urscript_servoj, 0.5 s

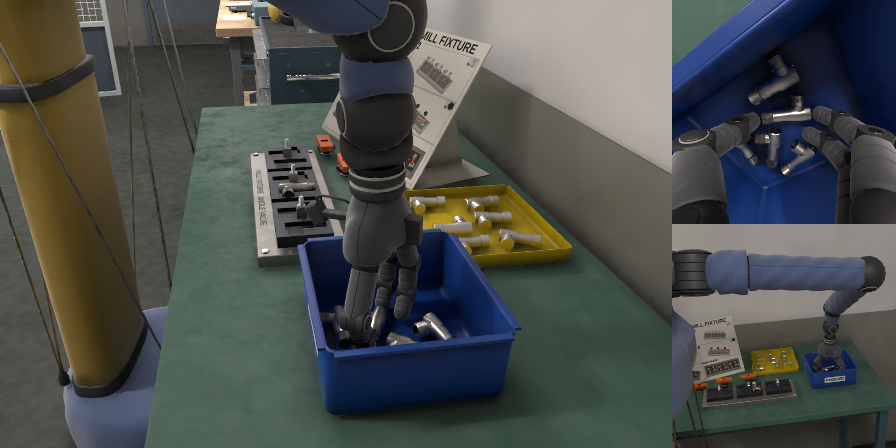R joints 70 81 -105 94 -52 -6 39, 551 -715 29, 6 1 -100, 45 89 4, 63, tips 0 -43 176, 15 47 178, -15 37 177. Torso joints 934. Base. Camera 485 -1256 456, 2 88 -47, 100 -2 0
servoj([1.2220, 1.4088, -1.8376, 1.6474, -0.9029, -0.1079, 0.6790])
rq_move(149)
set_thumb([0.000, -0.043, 0.176])
set_index([0.015, 0.047, 0.178])
set_middle([-0.015, 0.037, 0.177])
set_torso([0.934])
set_base([0.000, 0.000, 0.0000])

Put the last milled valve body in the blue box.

servoj([1.2917, 1.4846, -1.7527, 1.7650, -1.0570, -0.1175, 0.6594])
rq_move(142)
set_thumb([0.000, -0.046, 0.176])
set_index([0.015, 0.045, 0.178])
set_middle([-0.015, 0.043, 0.177])
set_base([0.000, 0.000, -0.0002])
